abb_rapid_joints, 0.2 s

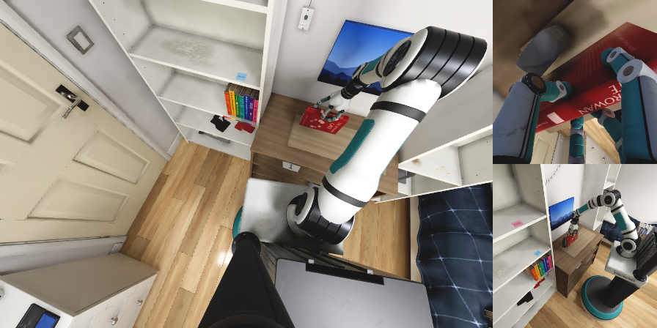R joints 17 40 94 11 47 164, 617 -137 189, 3 14 -99, -99 16 0, 30, tips 0 -21 145, 61 -21 152, 12 21 147, -11 21 147, -64 -22 152. Torso joints 745. Base. Camera 0 194 905, 36 6 -93, 16 -99 0
MoveAbsJ [17.4,40.3,94.2,11.0,46.8,164.3], vmax, fine, tool0;
g_MoveTo 29.7;
Set_thumb [0.0,-20.6,144.5];
Set_index [60.9,-21.5,152.1];
Set_middle [11.7,21.0,146.7];
Set_ring [-11.5,21.0,146.7];
Set_little [-64.1,-21.6,152.2];
Set_torso [744.7];
Set_base [0.0,0.0,0.0];

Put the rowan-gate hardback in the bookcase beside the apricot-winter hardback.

MoveAbsJ [15.2,34.6,100.8,11.7,42.8,162.4], vmax, fine, tool0;
g_MoveTo 14.6;
Set_thumb [0.0,3.5,128.2];
Set_index [49.0,-6.7,151.9];
Set_middle [2.6,-4.8,131.7];
Set_ring [-1.9,-3.6,132.3];
Set_little [-52.8,-6.5,152.7];
Set_base [0.0,-0.1,0.0];
